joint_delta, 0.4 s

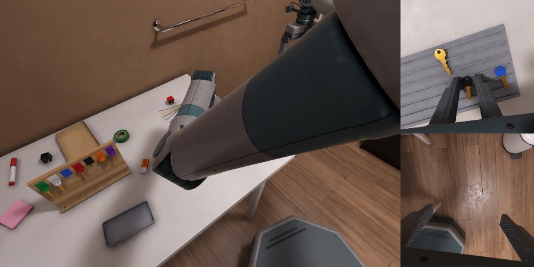R joints 42 13 -29 72 29 -104 23, 689 -209 164, 0 0 -100, 0 -100 0, 128. L joints 28 28 -45 80 39 -85 38, 569 263 18, 0 0 -100, -9 100 0, 29. Torso joints 931. Base. Camera 46 458 655, 64 -20 -74, -37 -93 -6

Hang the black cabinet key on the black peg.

R500500500499500500500500 L501499500497500501499483 B500500500
